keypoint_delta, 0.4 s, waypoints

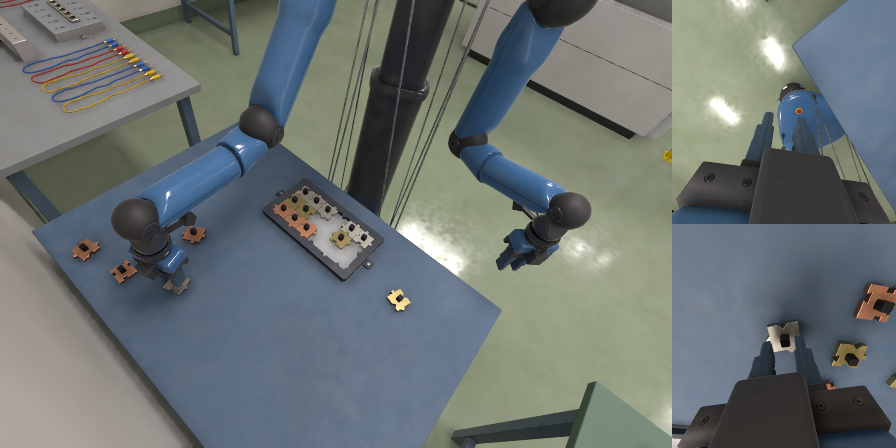R -281 739 341, 0 100 0, -93 0 37, 28. L 527 703 408, 0 100 0, -100 0 -4, 28. Base. Camera 791, 10 81 57, 99 -12 0

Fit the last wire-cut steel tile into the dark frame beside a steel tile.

R500509501499501500499501499 B500500500
